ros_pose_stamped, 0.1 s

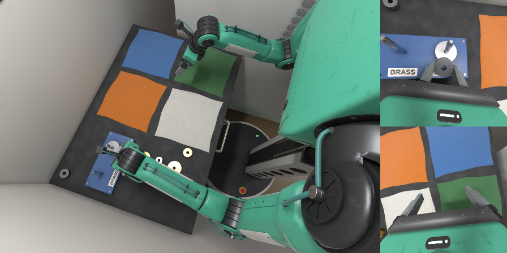R 476 -165 949, 43 1 -90, 1 -100 -1, 110. L 585 278 853, 56 -7 -83, -10 -99 1, 46. Base. Camera 276 290 1606, 10 -28 -96, -94 -35 0
right_pose: {position: {x: 0.4758, y: -0.1650, z: 0.9487}, orientation: {x: -0.975, y: -0.003, z: -0.222, w: 0.006}}
right_gripper: {position: 0.1100}
left_pose: {position: {x: 0.5850, y: 0.2781, z: 0.8531}, orientation: {x: 0.954, y: -0.048, z: 0.294, w: 0.020}}
left_gripper: {position: 0.0462}
base: {forward: 0.0000, left: 0.0000, turn_left: 0.000}

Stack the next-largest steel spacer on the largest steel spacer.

right_pose: {position: {x: 0.4760, y: -0.1650, z: 0.9486}, orientation: {x: -0.975, y: -0.003, z: -0.222, w: 0.006}}
left_pose: {position: {x: 0.5824, y: 0.2782, z: 0.8653}, orientation: {x: 0.960, y: -0.041, z: 0.277, w: 0.015}}
left_gripper: {position: 0.0361}
